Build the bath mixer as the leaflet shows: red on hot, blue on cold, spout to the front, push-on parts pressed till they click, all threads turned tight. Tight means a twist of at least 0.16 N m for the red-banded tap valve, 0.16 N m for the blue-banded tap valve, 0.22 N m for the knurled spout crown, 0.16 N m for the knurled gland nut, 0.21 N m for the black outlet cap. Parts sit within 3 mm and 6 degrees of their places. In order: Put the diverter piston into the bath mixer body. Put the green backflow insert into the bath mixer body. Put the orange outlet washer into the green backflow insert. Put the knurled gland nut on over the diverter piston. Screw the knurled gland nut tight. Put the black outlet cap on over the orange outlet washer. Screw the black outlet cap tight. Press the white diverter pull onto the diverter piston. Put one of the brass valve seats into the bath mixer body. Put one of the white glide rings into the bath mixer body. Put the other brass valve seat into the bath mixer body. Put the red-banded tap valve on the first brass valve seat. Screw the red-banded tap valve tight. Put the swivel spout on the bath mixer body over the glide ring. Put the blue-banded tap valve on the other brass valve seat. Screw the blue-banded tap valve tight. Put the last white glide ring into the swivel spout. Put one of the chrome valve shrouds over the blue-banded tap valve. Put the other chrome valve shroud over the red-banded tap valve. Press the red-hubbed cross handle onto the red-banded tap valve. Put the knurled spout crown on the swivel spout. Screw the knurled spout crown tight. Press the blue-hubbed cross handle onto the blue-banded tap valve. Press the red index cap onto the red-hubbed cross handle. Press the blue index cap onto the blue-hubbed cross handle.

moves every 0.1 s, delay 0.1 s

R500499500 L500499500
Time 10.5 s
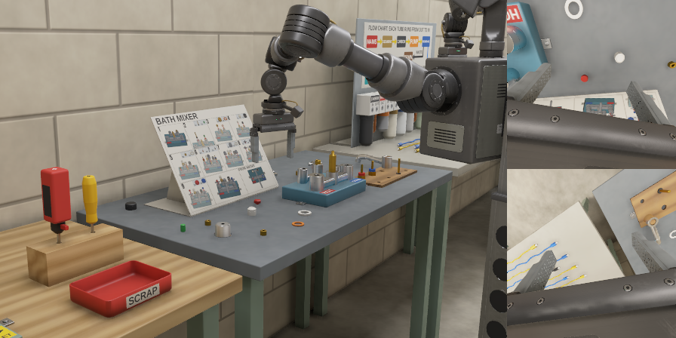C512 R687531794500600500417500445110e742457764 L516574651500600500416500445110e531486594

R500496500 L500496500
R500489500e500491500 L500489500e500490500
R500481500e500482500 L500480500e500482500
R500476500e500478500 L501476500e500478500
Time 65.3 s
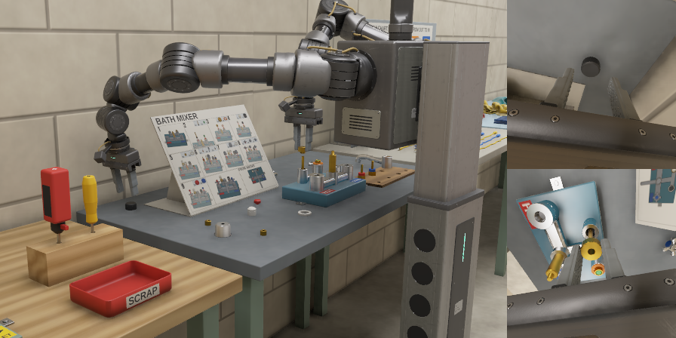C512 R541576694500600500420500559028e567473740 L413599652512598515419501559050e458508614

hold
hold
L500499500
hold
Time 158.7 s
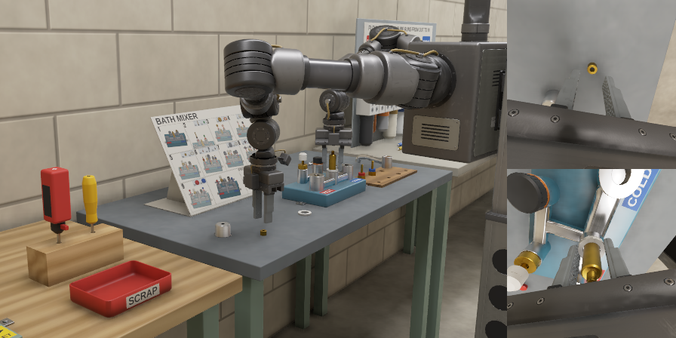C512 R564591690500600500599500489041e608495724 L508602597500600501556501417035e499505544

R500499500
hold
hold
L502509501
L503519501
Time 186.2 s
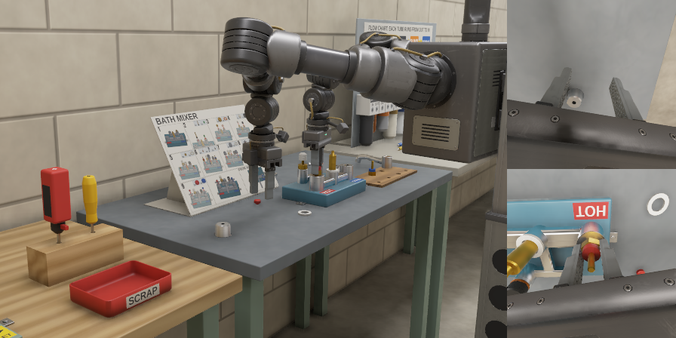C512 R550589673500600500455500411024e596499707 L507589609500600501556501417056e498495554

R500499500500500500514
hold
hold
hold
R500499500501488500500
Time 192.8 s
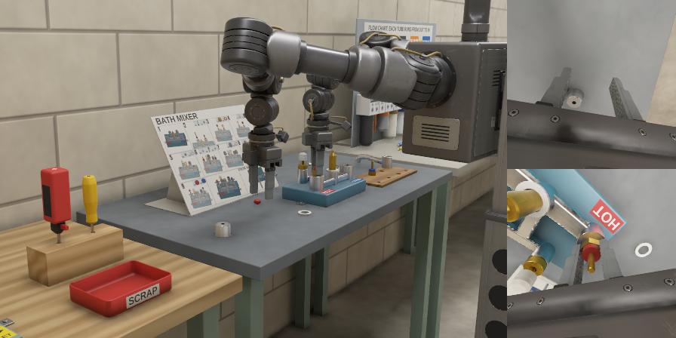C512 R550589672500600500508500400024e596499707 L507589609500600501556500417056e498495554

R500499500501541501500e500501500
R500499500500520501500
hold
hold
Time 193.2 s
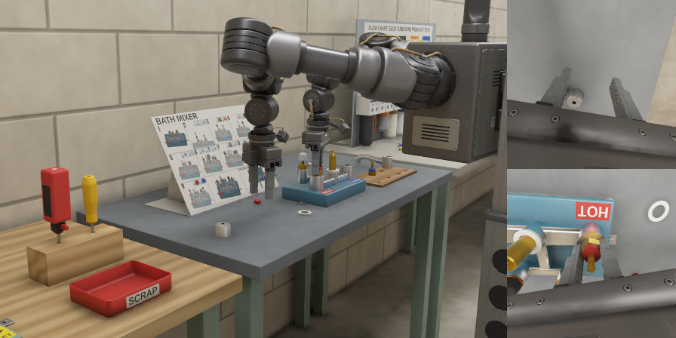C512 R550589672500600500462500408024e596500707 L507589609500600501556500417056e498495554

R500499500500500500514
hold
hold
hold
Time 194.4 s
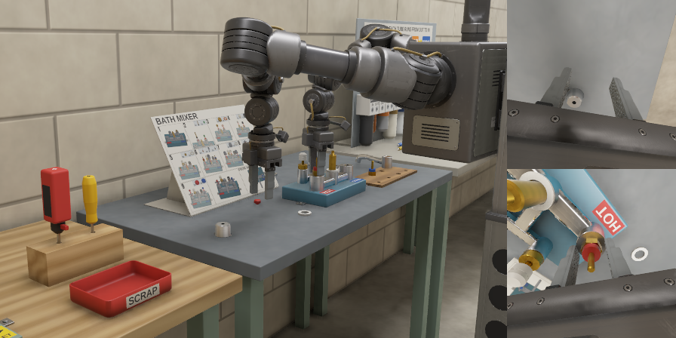C512 R550589672500600500555500417038e596492704 L507589609500600501556501417056e498495554

R500498500500450500500
R500499499500450500500
R500499500500450500500e500496497
R500499501500450500500e500501501
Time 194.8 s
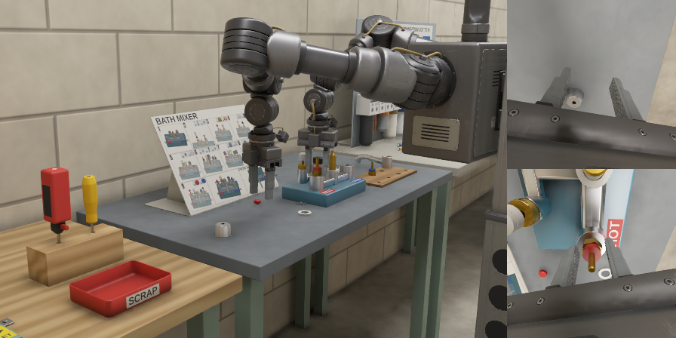C512 R550589672500600500597500478038e596488701 L507589609500600501556501417056e498495554

R500499501500449500500
R501499501500450500500e500500500
R501498500500449499500e500500500
R500499500500449499500e500500500
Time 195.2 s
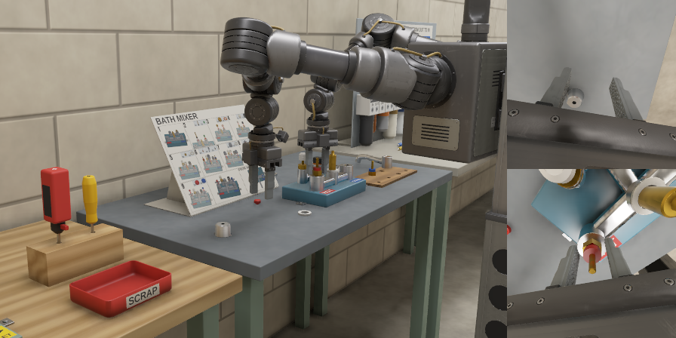C512 R550589673500600500591500542038e596488701 L507589609500600501556500417056e498495554

R499499500500450500500e500502501
R500499499500449500500e500501501
R500498500500449500500e500501501
R500499501500449500500
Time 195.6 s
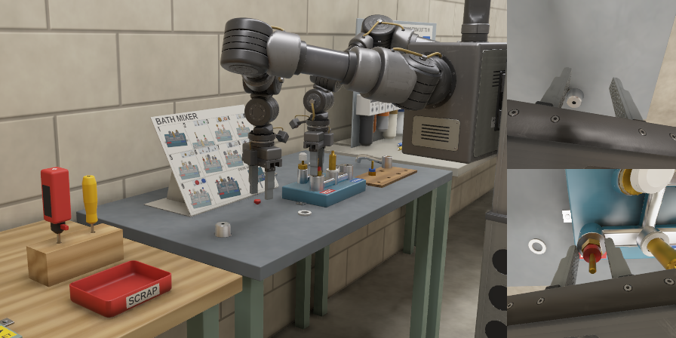C512 R550589672500600500536500593038e596488701 L507589609500600501556500417056e498495554

R501499501500450500500e500500500
R501498500500449500500e500502502
R500499499500453500500e500502501
R500499500500471500500
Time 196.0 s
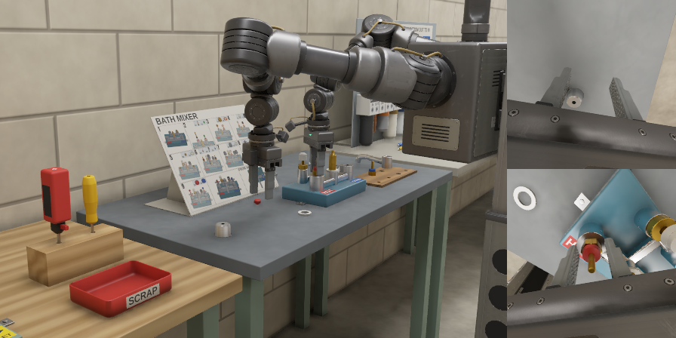C512 R550589672500600500461500592038e596488701 L507589609500600501556501417056e498495554

R500499500500490500500
hold
R500499500500500500478
hold
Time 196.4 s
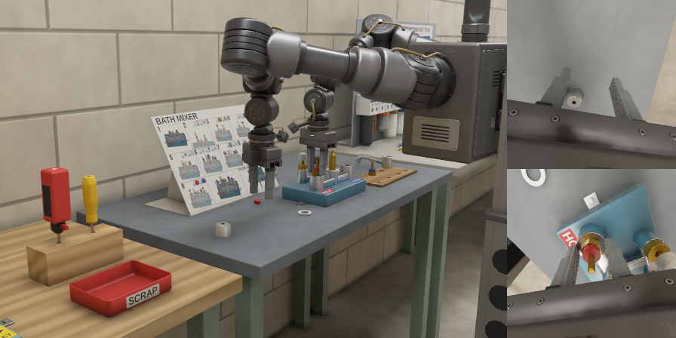C512 R550589672500600501439499579038e596488701 L507589609500600501556501417056e498495554

hold
hold
hold
hold
R500499501500504500500
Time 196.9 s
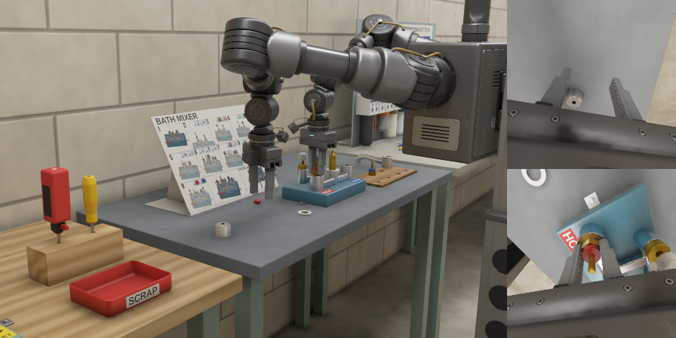C512 R550589672500600500439500579024e596488701 L507589609500600501556501417056e498495554

R500499501500522500500
R500499501500540500500
R500499501500548500500
R500499500500550501500
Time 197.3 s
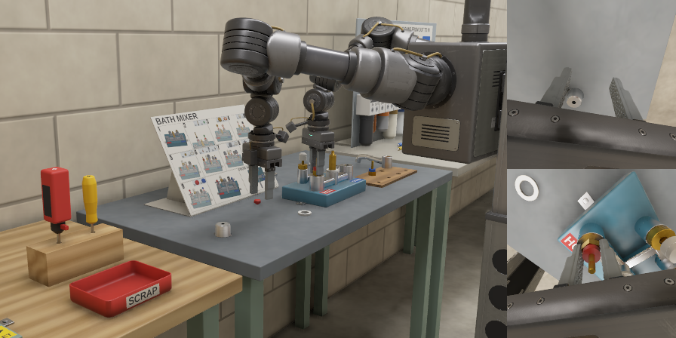C512 R550589672500600500466500594024e596490703 L507589609500600501556501417056e498495554

R500499500500551501500
R501499500500551500500
R501499500500551500500
R500499500500551501500e500504502
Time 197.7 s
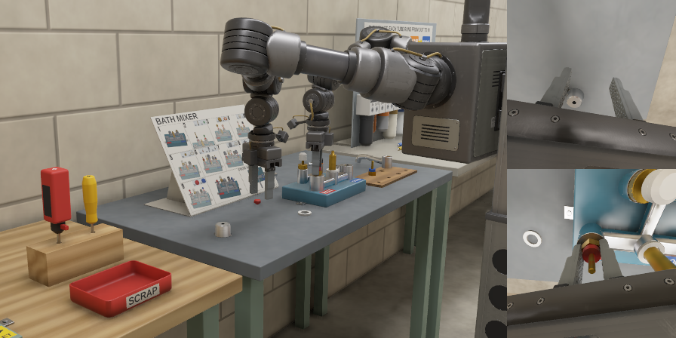C512 R550589673500600500549500587024e596498706 L507589609500600501556500417056e498495554

R500499500500551501500e500499500
R500499500501550501500e500500500
R500499499501550500500e500501500
R500499499500550500500e500498499
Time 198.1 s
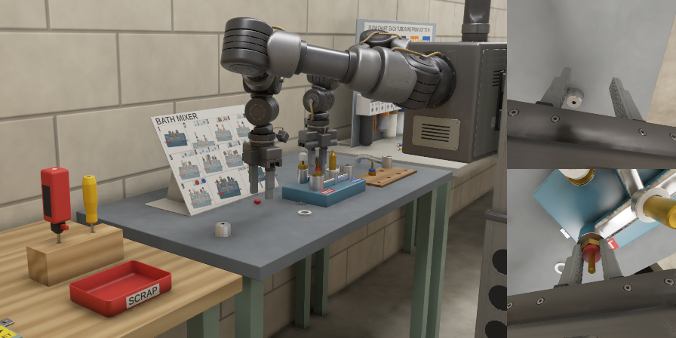C512 R550589673500600500592500538024e596498707 L507589609500600501556501417056e498495554

R500499499500550501500e499499498
R500499499501551500500e500500500
R500499499500551500500e500501500
R499499499500551501500e499500498
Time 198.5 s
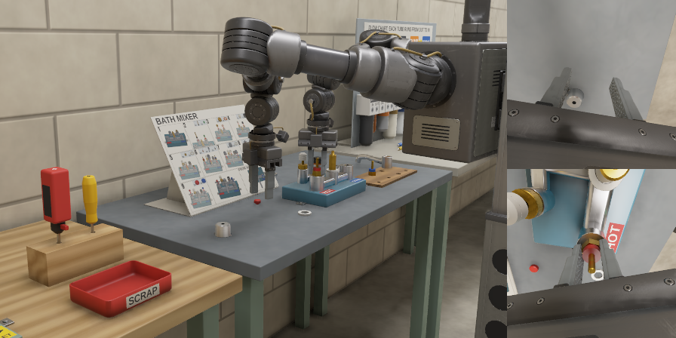C512 R550589673500600500593500464024e596498706 L507589609500600501556501417056e498495554

R499499499501551501500e500501500
R500499500500498500500e500500500
hold
hold
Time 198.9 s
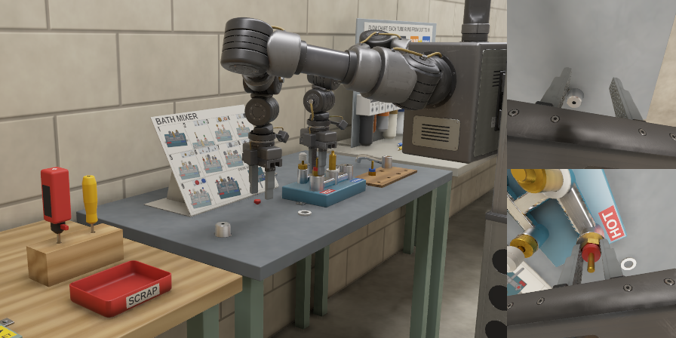C512 R550589672500600500570500428025e596498706 L507589609500600501556501417056e498495554

hold
hold
R501499500500505500500
R501499500500509500500
R501499500500507500500
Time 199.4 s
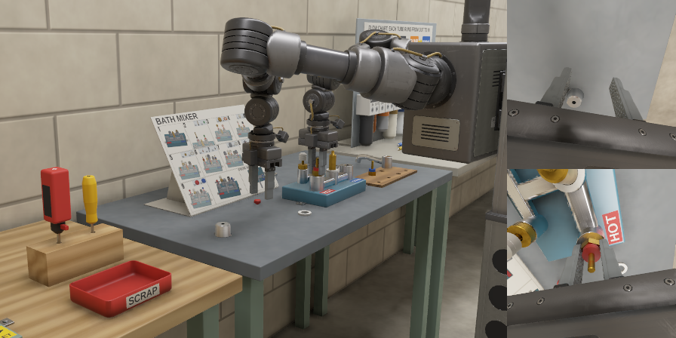C512 R550589672500600500574500432024e596498706 L507589609500600501556501417056e498495554

hold
hold
R501499500500501500514
hold
hold
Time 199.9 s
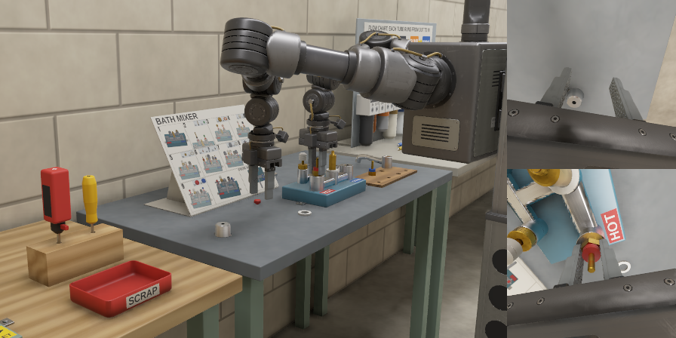C512 R550589672500600500570500429024e596499707 L507589609500600501556500417056e498495554

hold
hold
hold
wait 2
R500492500
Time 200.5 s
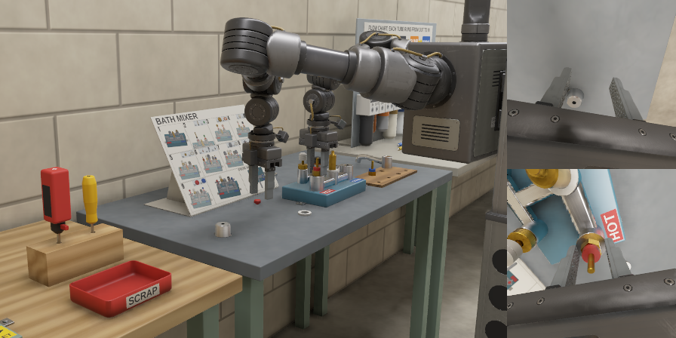C512 R550589672500600500569500428038e596499707 L507589609500600501556501417056e498495554

R500479500e503480498
R502469503500502501518e507469500
R506464508500504500500e511470506
R513469519500507500500e517473517
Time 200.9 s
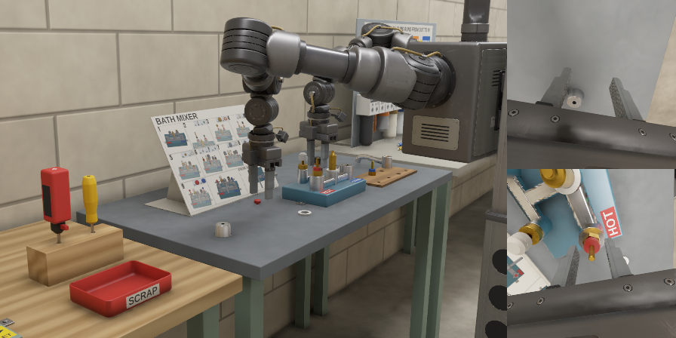C512 R551580673500600500568500427042e599488707 L507589609500600501556500417056e498495554

R523482535500512500500e524478530
R530493545500515500500e529488540
R532497546499516500500e532496543
R532499546499517500500e533500541
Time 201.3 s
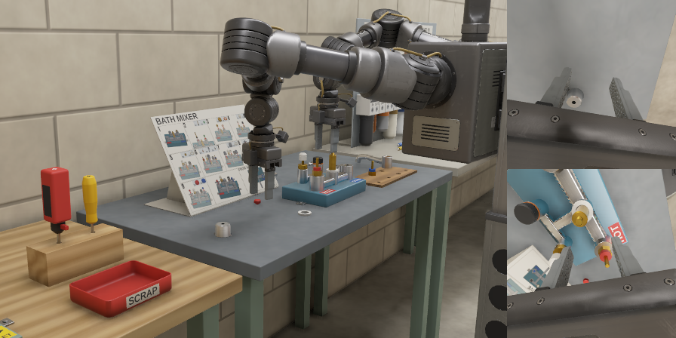C512 R560573686500600501556501417056e607482718 L507589609500600501556501417056e498495554

R532500546500517499500
R531500545500516499500
R532501545500516500500
R532502546500516500500
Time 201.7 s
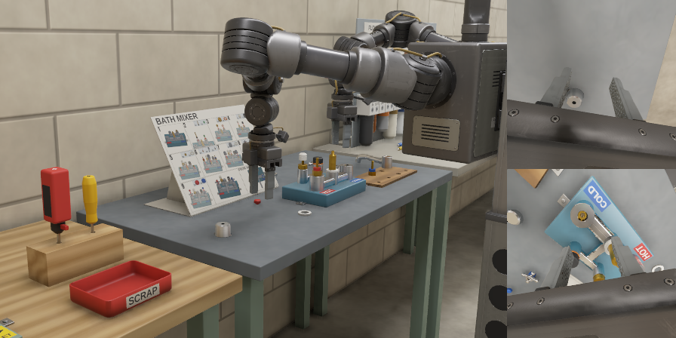C512 R574574705500600500534500406056e623483735 L507589609500600501556501417056e498495554

R532503546500516500500e539501526
R531503545500516499500e538502523
R531502544501517499500e539505522
R531503545501517500500e540506520
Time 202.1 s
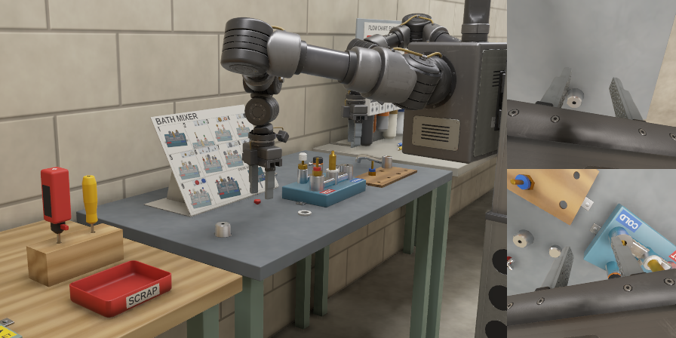C512 R588575725500600500510500400056e641484747 L507589609500600501556501417056e498495554

R532504546500516500500e540506517
R532505546500516500500e538507514
R531505545500516500500e537508512
R530505544500516500500e535508510
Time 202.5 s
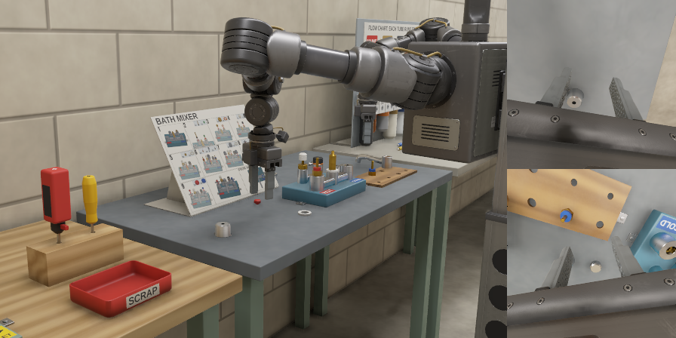C512 R602577744500600500485500401056e658487755 L507589609500600501556500417056e498495554

R531506544501516500500e533508508
R531508545501516500500e529509506
R531509545500516500500e526510505
R531511544500517499500e522511504
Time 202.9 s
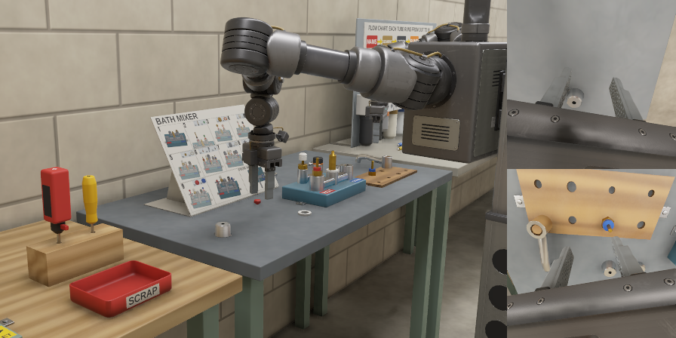C512 R615581764500600500461500408056e673491758 L507589609500600501556501417056e498495554

R529514542501516499500e518511503
R524517534501513500500
R513518520501509500500
R506515509501505500500
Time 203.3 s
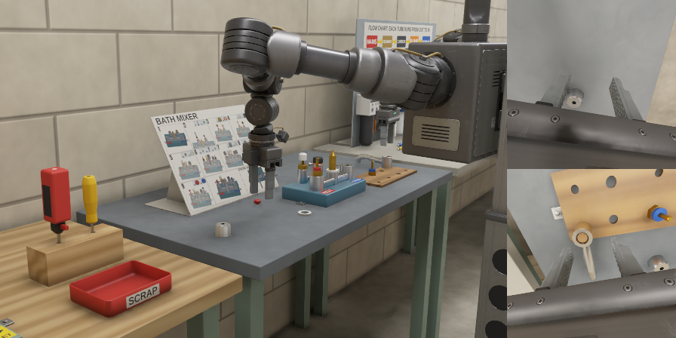C512 R628587781500600500441500419056e681496759 L507589609500600501556501417056e498495554

R501506503
R500500500500500500500
hold
hold
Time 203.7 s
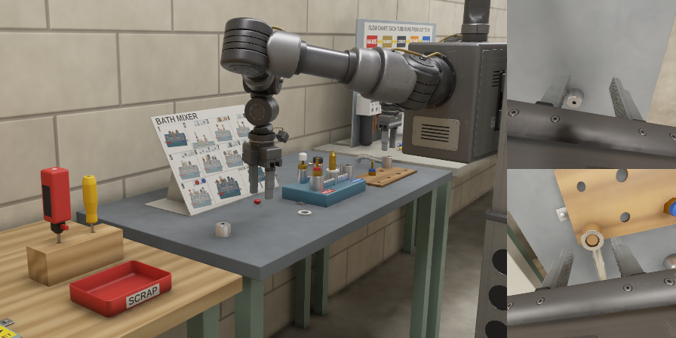C512 R630591783500600500438500422056e681499760 L507589609500600501556501417056e498495554

R499509500499500499500
R498520500498500498500
R498522501498499498500
R499518501
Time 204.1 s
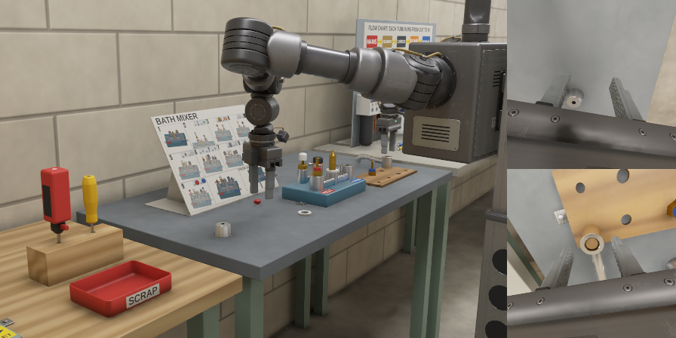C512 R630596783502600498438500422056e679502760 L507589609500600501556501417056e498495554

R500517500
R500516500
R500511500
R500505500
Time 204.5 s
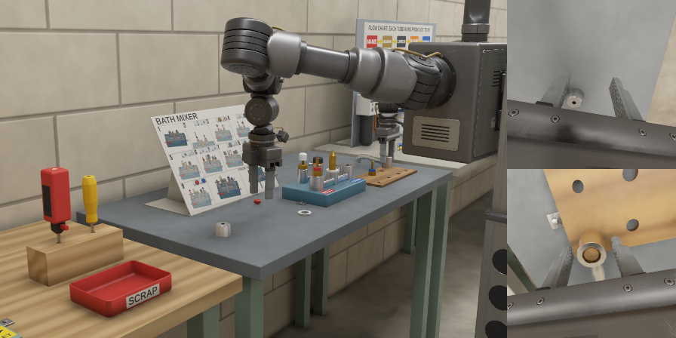C512 R629604784503600497438500421056e676507761 L507589609500600501556501417056e498495554

R500501500
hold
R500499500500500500473
hold
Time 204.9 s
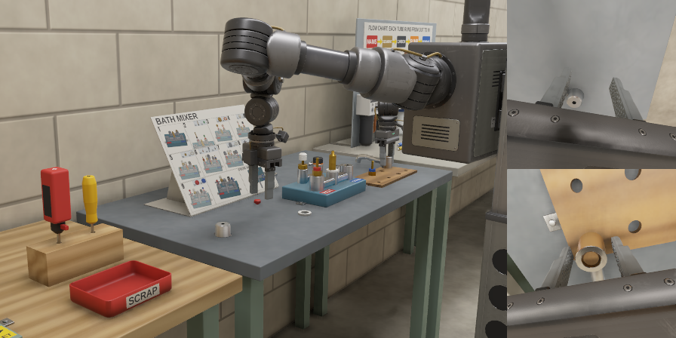C512 R629606784502600498438500421056e676508761 L507589609500600501556501417056e498495554

hold
hold
hold
hold
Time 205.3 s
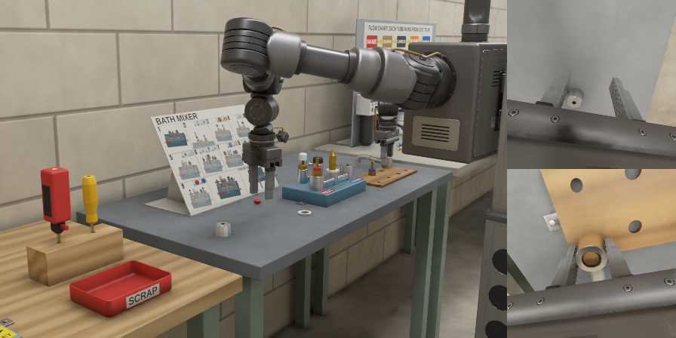C512 R629606784502600498438500421038e676508761 L507589609500600501556500417056e498495554

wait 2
R500488500501500501500
R500477500503500503500e511484499
R499470500e512482499
R499469498501498501500e507482498
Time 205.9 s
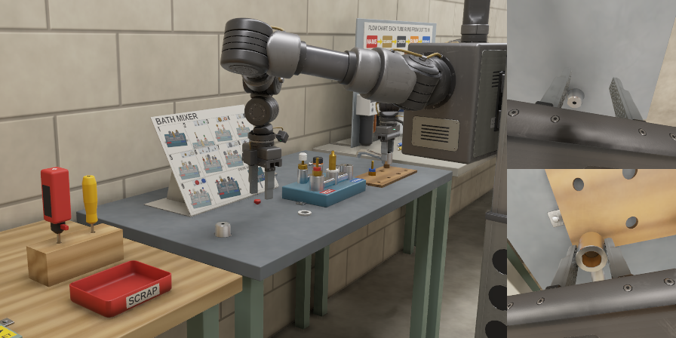C512 R629600784500600500438500421038e678505760 L507589609500600500556500417056e498495554

R496473494500491500500e502484498
R493478490500485500500e499487498
R490482486500482500500e497488498
R489485483500481500500e495489498
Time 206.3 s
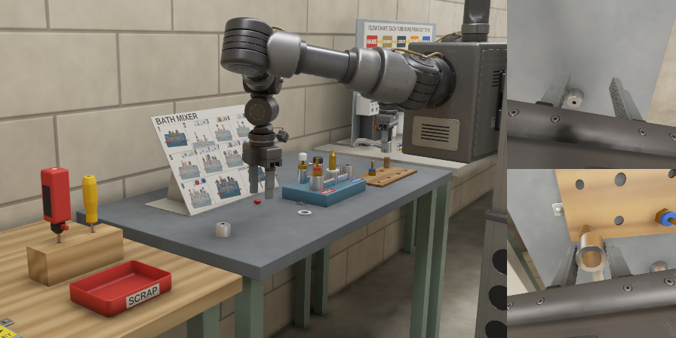C512 R627590781500600500451500413038e680498760 L507589609500600501556500417056e498495554

R487486481500481500500
R487488481500482500500
R487489481500482500500
R487489481500482501500
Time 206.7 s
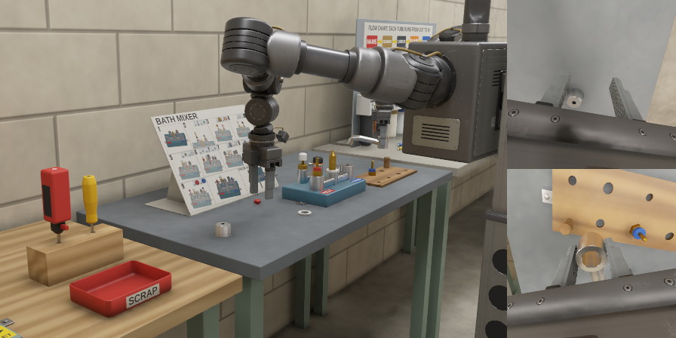C512 R621584772501600501482501402038e676493759 L507589609500600501556500417056e498495554

R487490480499481501500
R487491480499481500500
R487491480500482500500
R487491480500482500500e489490496
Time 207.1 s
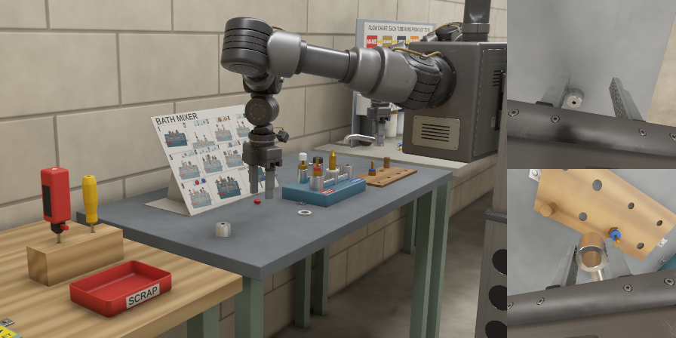C512 R616581764500600500507500400038e673491758 L507589609500600501556500417056e498495554

R487491480500482500500e488489495
R487491480500481500500e487491495
R486492480500481501500e489492496
R486492480499482501500
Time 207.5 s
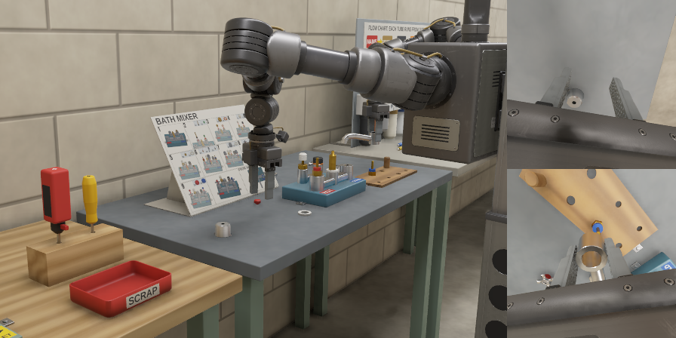C512 R609578755500600501538500407038e666486756 L507589609500600501556501417056e498495554

R487492480499482500500
R487493480500482500500
R487493480500482501500
R486492480500482501500
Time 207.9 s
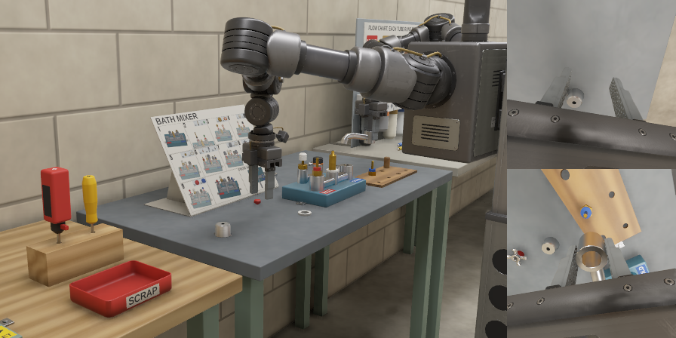C512 R604576747500600500559500419038e661484754 L507589609500600501556500417056e498495554

R486492479499481500500
R487493480499482500500
R487494480500482501500e484491491
R487494480500482501500
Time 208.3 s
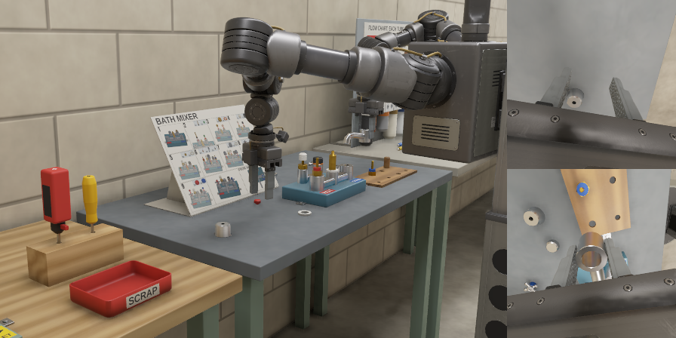C512 R597573737500600500581500441038e652480750 L507589609500600501556500417056e498495554

R487493479499481500500
R487493479499481500500
R486494480500482500500
R486494480500482500500
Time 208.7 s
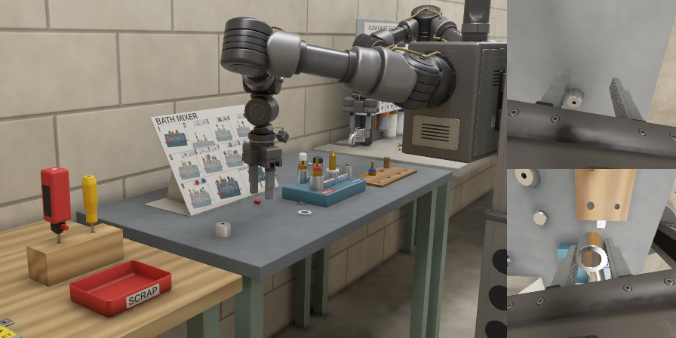C512 R592571730500600500593500463038e647478747 L507589609500600501556500417056e498495554

R486494479500482500500
R486494479499481501500
R486494479499481501500
R487494480499482500500
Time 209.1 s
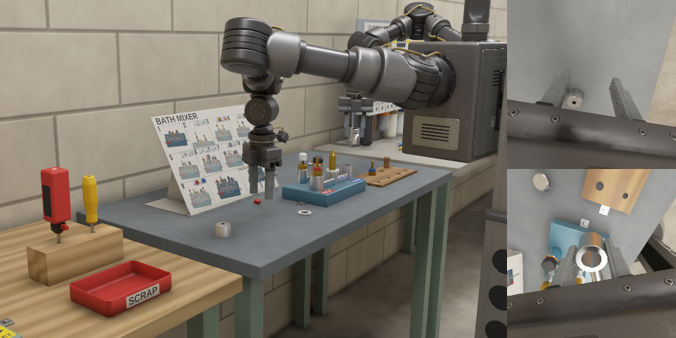C512 R585569721500600500600500491038e639476743 L507589609500600501556500417056e498495554

R487494480500482500500e483492484
R487495479500482500500
R487495479500481500500
R487495479499481500500
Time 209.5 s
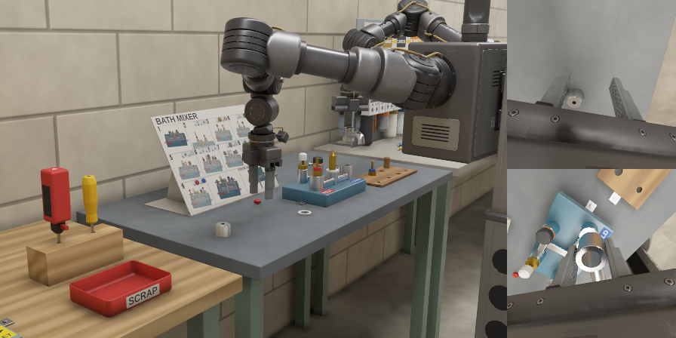C512 R578567711500600500597500523038e630473735 L507589609500600501556500417056e498495554

R486495480499482500500
R486496480500482500500
R487496479500482500500
R487496479500482500500
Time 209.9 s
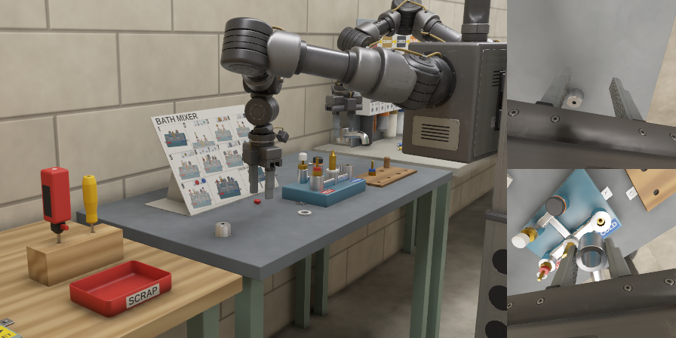C512 R573566703500600500589500546038e624472730 L507589609500600501556500417056e498495554

R486496479499481500500
R487497479499482500500
R487500480500482500500
R488503482500483500500e486499482
